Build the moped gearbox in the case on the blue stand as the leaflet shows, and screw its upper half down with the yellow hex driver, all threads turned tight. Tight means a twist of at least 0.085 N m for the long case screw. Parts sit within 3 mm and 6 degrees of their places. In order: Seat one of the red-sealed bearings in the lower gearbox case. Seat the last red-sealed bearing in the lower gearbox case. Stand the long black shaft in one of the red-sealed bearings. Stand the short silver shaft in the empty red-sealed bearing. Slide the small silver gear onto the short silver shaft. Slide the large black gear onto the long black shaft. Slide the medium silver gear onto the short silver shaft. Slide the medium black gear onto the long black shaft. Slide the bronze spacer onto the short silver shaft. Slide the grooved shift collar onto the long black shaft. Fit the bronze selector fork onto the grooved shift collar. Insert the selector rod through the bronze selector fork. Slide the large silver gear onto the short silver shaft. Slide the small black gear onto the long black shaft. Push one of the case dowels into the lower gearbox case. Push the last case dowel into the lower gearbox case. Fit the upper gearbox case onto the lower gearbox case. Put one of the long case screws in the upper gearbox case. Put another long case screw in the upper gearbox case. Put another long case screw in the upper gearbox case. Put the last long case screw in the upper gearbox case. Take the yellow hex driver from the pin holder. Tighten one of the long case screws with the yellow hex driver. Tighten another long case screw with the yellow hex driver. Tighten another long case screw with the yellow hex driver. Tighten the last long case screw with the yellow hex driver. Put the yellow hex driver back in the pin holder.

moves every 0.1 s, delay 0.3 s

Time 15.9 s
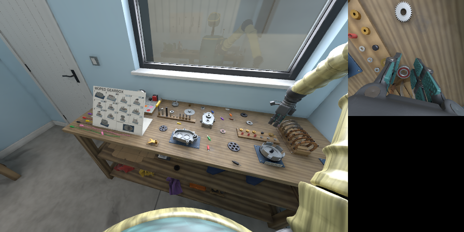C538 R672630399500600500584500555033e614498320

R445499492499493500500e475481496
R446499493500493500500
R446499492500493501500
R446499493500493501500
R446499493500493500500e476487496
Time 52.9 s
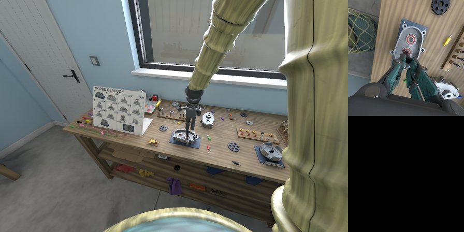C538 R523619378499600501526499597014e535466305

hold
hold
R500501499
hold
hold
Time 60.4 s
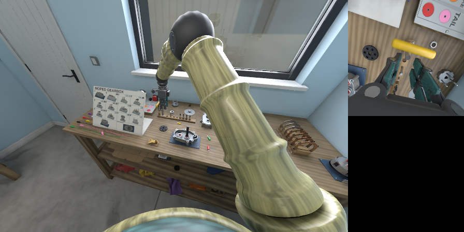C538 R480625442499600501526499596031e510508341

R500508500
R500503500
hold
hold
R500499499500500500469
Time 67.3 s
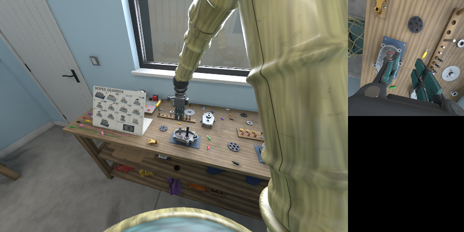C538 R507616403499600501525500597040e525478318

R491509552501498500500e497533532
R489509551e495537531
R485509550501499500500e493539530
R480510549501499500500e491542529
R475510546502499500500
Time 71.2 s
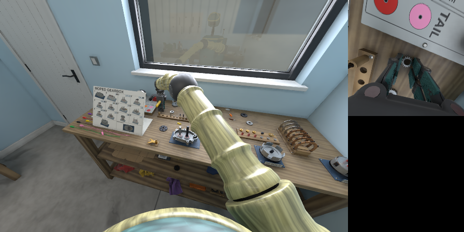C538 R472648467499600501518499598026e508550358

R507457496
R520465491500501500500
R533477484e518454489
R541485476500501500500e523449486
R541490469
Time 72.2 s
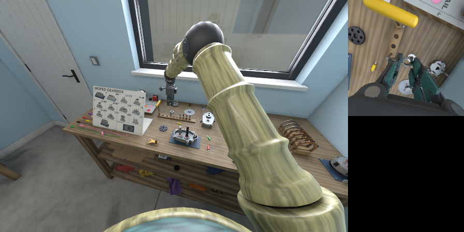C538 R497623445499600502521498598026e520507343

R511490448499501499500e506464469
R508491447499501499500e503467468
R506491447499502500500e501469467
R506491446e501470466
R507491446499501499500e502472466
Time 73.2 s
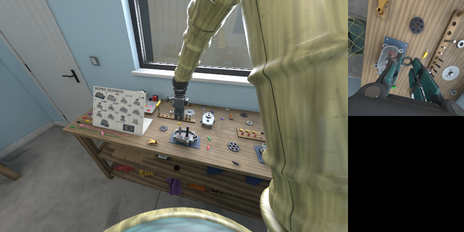C538 R508614391499600503526498597026e526470307

R501515495
R500509500
R500501500
hold
hold
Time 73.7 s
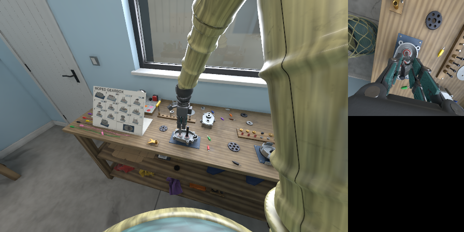C538 R511619381499600501526499596026e526468305

R500502500
R500505500
R500508499
R500510499
R500516500
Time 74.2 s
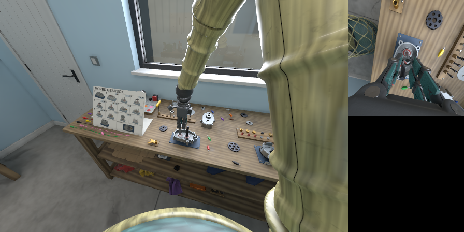C538 R511620381499600502526499596026e526469305

R500522500e500511516
R500527500e499514519
R500530500e497516521
R500525500
R499517500
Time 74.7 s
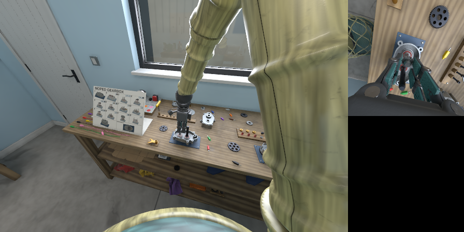C538 R511632381499600501526499596027e525473312

R500507499
R500501499
hold
hold
R500500499499500500510
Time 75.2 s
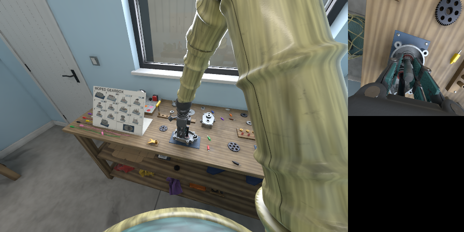C538 R511638381499600502526498596027e524478318

R500500499500500500508
R500500499500500500500
hold
hold
hold
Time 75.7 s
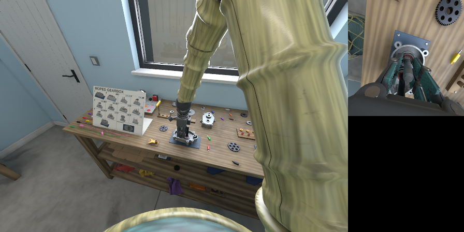C538 R511638381499600502526498596027e524478318

R500494500
R500484500
R500471500
R500459499
R500464499
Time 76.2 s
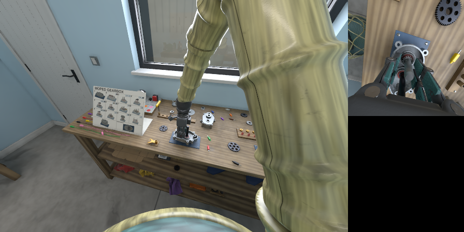C538 R511635381499600501526499596035e524476316

R499482500
Re503499499
hold
hold
hold
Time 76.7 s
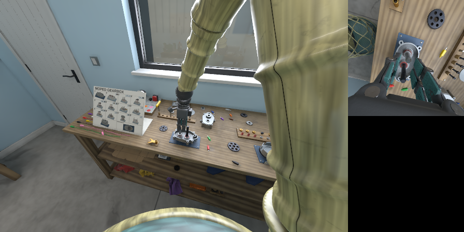C538 R511622381499600502526499596035e526469307

hold
R511488498500500500540
R525478495500500500540
R539482491500500500540
R549494490500500500538
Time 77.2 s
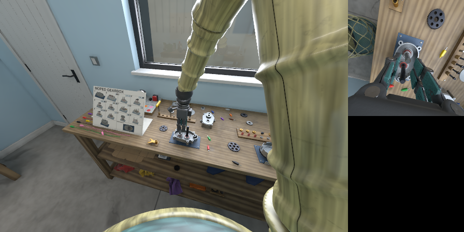C538 R513620381499600501526499596037e528468305

R552502491e536494497
R553504490e536496498
R553507488e532498500
R552510489e531501503
R551514490e530503505
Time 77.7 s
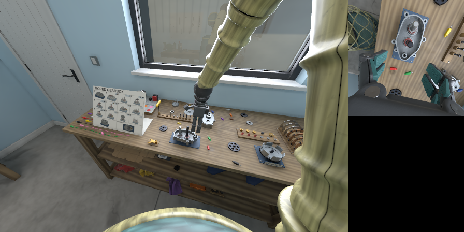C538 R541617375499600502526499596093e545463301

R551516490e531505506
R551516489e531505506
R552515490e532506505
R551515490e532507505
R550516490e531509505
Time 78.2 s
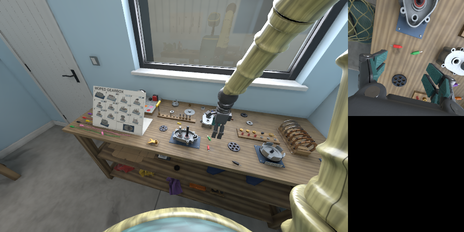C538 R569625369499600502526499597093e564465303

R543519491e527511508
R535523493e523514512
R520524496e513514517
R508522499e505513518
R501513500e500508512
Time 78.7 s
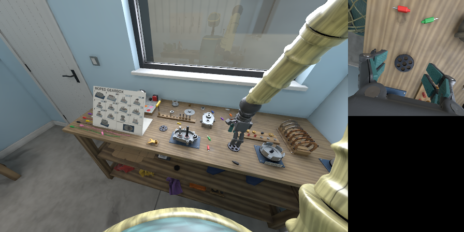C538 R591634364499600502526499596093e582470306

Re498503504
hold
hold
R501510500
R502520499
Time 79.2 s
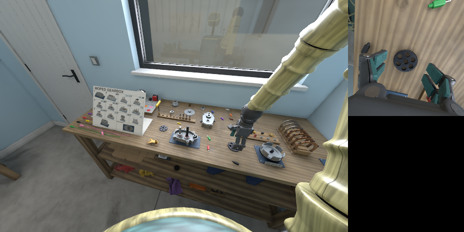C538 R594640364500600502526499596093e584474311

R502523500
R500519500
R499510499
hold
hold
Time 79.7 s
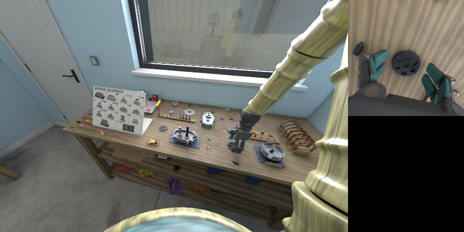C538 R594649364500600501526499596093e585480318

R500500500
hold
R500501501
hold
hold
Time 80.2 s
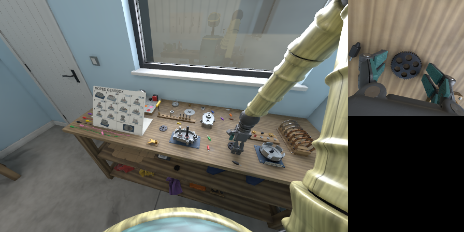C538 R594650364500600501526499596093e585480318

hold
R500499500500501500460
R500499500500501500460
R499500500500500500460
R499500499500500500460
R499500499500500500490
R500500500500500500490
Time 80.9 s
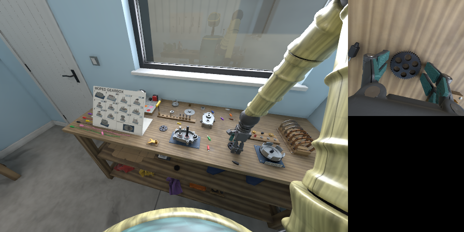C538 R595650364500600502527499596071e585480319

R500500500500500500490
hold
R500495500
R500485500
R499472499e497482478
R499460499e496476469
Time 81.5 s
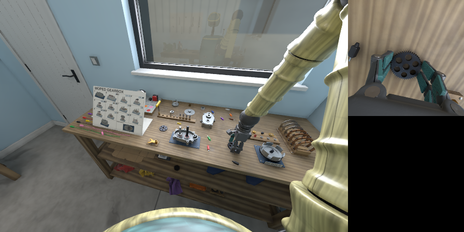C538 R594649364500600501527499596071e585480318

R493456500e490475468
R483462503e483479474
R470471506e475484484
R458479508e470489492
R451484510e467492497
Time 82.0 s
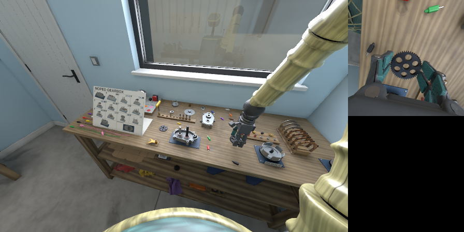C538 R591630365500600502527498596071e580468304

R449486510e468494497
R449485510e469495496
R450485509e470495495
R450485510e471496495
R449486510e470498496
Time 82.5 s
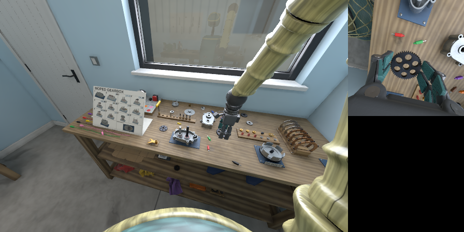C538 R565621370500600501527499596071e561464301

R450487510e471499497
R450489510e472501498
R449492511e471503500
R451496510e472505502
R460501508e478506505
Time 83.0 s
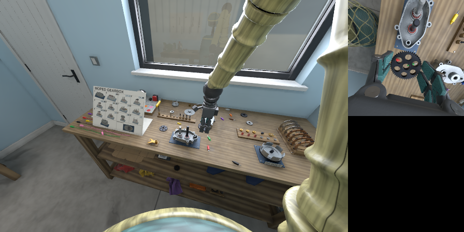C538 R535614376500600501527499596071e543462299

R475507505e487507508
R489508503e495505508
R497504501e500502505
Re501500501
hold
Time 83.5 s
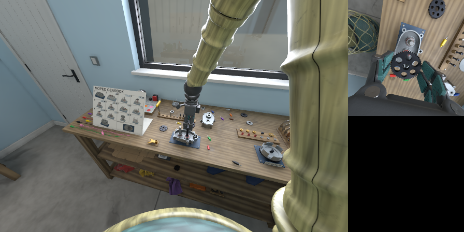C538 R520616379500600501527499596071e532465302

R500499500
hold
hold
R500500500500502500500
R500502499500503500500
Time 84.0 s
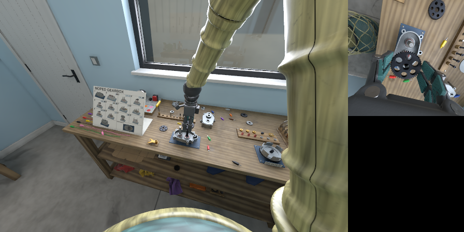C538 R520616379499600501527499596071e533465302

R500503499500504500500
R500503500500504500500
R500505500
R500509499500501500500
R500514499
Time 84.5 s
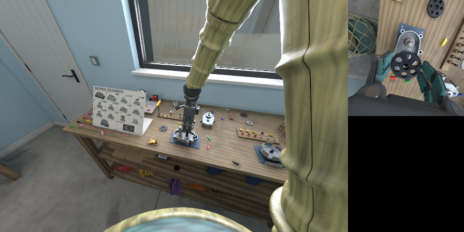C538 R520617379499600501532499595071e531466303

R500520500
R500526500
R500530500
R500525500
R499517500
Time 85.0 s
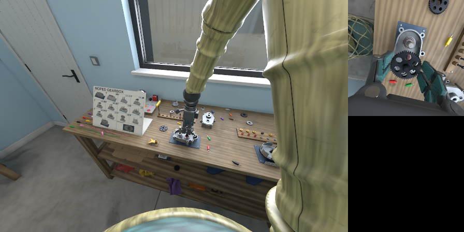C538 R520627379499600501533499594071e530471310

R500511499e500507509
R500509499e501505507
Re501503504
hold
hold
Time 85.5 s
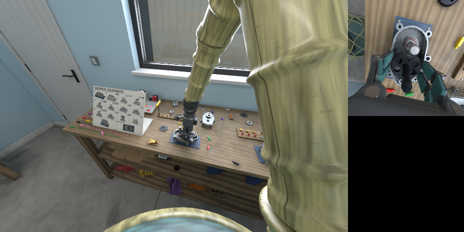C538 R520637379499600501533500594071e529476317

R500501499500500500514
hold
hold
hold
R499498500
